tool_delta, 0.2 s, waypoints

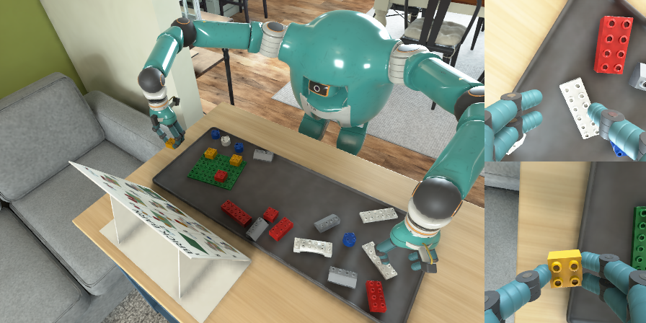R -301 701 783, -1 100 -1, 89 0 -45, 25, tips 0 -21 145, 12 21 146, -12 21 146. L 303 701 329, 1 100 0, -100 1 9, 44, tips 0 31 145, 12 -31 147, -12 -30 146. Base. Camera 775, -6 72 69, 100 8 0

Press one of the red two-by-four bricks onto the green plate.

R503500502500501499485t500532484i500474489m500476490 L500500500500500500499t500500500i500500500m500500500 B500500500
